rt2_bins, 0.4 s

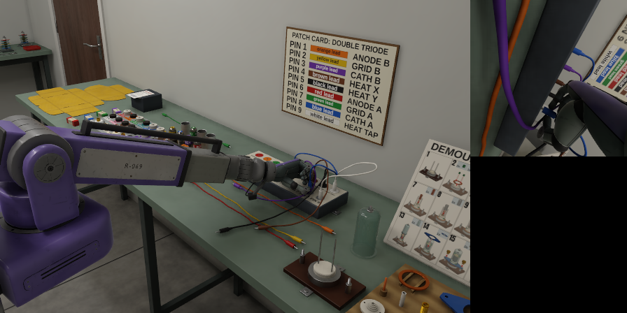R 757 -238 63, 16 -95 -27, 99 17 1, 3, tips 18 32 104, 18 63 105, 6 36 87, -9 31 78, -18 33 70. Base. Camera -275 -760 708, 70 57 -43, 63 -78 1

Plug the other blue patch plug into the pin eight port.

0 129 130 128 128 128 128 248 128 128 128 128 128 128 128 128 128 128 128 128 128 128 128 128 128 128
